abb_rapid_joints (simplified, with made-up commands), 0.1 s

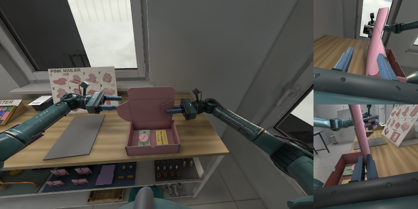R joints 49 44 -50 82 -37 62 -87, 514 -102 884, 2 100 -8, 100 -1 8, 7. L joints 61 43 -58 69 -29 71 -90, 552 140 919, 0 -100 -9, -100 1 -8, 56. Torso joints 259. Base. Camera 117 -9 1204, 81 -7 -58, -9 -100 0
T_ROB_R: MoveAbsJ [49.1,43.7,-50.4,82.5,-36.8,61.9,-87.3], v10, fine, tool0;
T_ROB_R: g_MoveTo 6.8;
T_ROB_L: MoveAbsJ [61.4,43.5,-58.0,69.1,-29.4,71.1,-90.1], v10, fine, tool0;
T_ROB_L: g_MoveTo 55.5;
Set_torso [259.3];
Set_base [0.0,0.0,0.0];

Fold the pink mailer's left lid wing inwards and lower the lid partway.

T_ROB_R: MoveAbsJ [49.0,43.7,-50.3,82.5,-36.8,61.7,-87.3], v10, fine, tool0;
T_ROB_R: g_MoveTo 0.0;
T_ROB_L: MoveAbsJ [57.8,47.8,-57.5,79.9,-29.5,64.9,-88.5], v500, fine, tool0;
T_ROB_L: g_MoveTo 55.9;
Set_base [-0.1,0.0,0.0];
